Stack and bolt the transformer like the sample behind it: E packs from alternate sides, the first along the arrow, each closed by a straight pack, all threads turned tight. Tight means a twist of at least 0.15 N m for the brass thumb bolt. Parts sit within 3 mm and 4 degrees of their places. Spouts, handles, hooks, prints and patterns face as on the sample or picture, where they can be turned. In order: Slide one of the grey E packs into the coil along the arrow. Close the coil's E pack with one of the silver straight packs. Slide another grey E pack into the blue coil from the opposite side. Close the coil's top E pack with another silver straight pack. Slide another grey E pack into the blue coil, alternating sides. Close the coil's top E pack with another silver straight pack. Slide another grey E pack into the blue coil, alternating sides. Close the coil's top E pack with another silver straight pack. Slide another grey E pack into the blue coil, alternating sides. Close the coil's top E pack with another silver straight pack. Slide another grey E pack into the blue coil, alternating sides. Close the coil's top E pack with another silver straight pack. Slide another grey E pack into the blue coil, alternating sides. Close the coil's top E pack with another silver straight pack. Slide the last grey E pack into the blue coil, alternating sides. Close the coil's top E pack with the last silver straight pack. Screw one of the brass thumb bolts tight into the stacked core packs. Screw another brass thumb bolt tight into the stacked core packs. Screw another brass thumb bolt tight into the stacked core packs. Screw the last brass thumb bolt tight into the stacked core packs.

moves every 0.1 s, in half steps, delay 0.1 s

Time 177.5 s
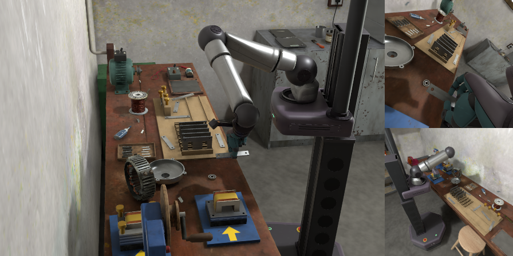C527 R539715606501600496488504599006t518532608i518559607m507546562r490543556l478542551e519623655

R526512360
R522536389496500500500
R515558423
R508560461
R504546485
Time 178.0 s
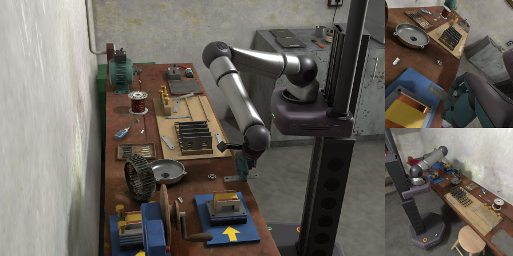C527 R545721578501600495488505599006t518532608i518560609m507546562r490543556l478542551e523629627

R502524499
hold
hold
hold
hold
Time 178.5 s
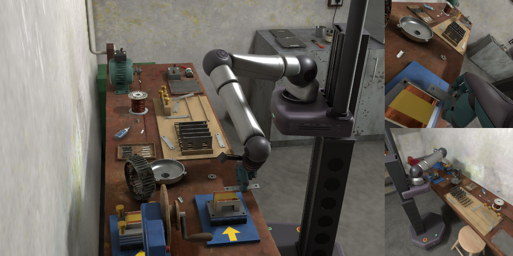C527 R545727576501600494488506599006t518532607i518560609m507546562r490543556l478542551e523634624

hold
R502498504
R503498505
hold
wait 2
R494520501490502498500
